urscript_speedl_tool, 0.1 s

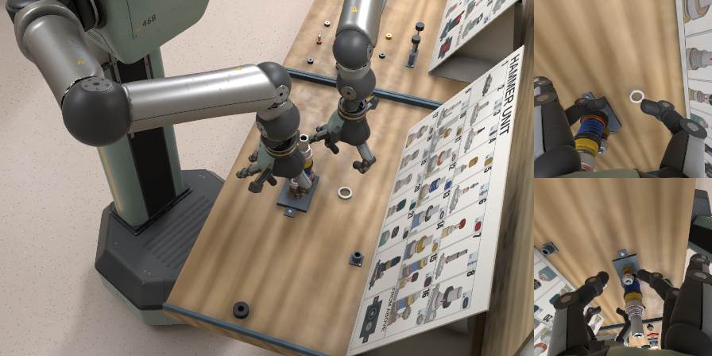R 32 1018 794, 7 99 14, -85 -1 53, 41, tips 0 -30 145, 23 94 136, 0 29 147, -23 93 137. L 170 1075 912, 0 100 0, 70 0 -71, 44, tips 0 33 129, 23 -99 132, 0 -29 130, -23 -99 132. Camera 1945, 0 78 62, 100 0 0

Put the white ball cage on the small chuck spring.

speedl(in_tool([0.217, -0.035, 0.042, -0.01, 0.12, 0.00]), a=5) # right
rq_move(171) # right
set_thumb([0.000, 0.000, 0.000]) # right
set_index([0.000, 0.000, 0.000]) # right
set_middle([0.000, 0.000, 0.000]) # right
set_ring([0.000, 0.009, -0.012]) # right
speedl(in_tool([-0.036, 0.045, 0.066, -0.04, -0.07, 0.65]), a=5) # left
rq_move(168) # left
set_thumb([0.000, 0.000, 0.000]) # left
set_index([0.000, -0.017, -0.017]) # left
set_middle([0.000, 0.000, 0.000]) # left
set_ring([0.000, 0.000, 0.000]) # left
